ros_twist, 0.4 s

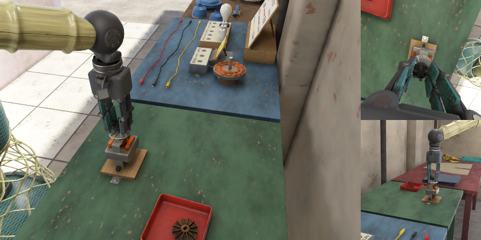R 684 45 934, 0 0 -100, -100 -7 0, 31. Camera 1027 -427 1389, -27 73 -63, 94 35 0

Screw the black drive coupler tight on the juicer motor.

twist: {linear: {x: -0.001, y: 0.001, z: 0.000}, angular: {x: 0.01, y: 0.01, z: 0.45}}
gripper: {position: 0.058}
